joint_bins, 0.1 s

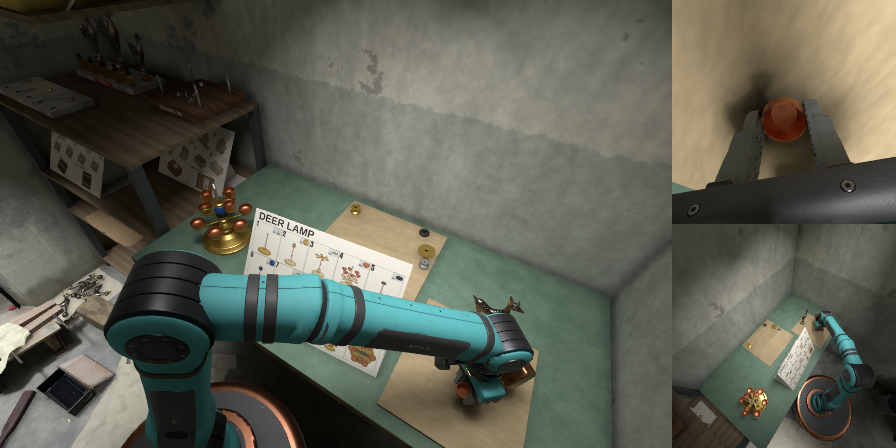R joints 70 7 107 0 66 -5, 277 -606 35, 0 0 -100, 91 41 0, 35. Camera -76 -372 805, 72 16 -67, 24 -97 2

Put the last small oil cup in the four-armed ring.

127 126 127 128 131 129 56
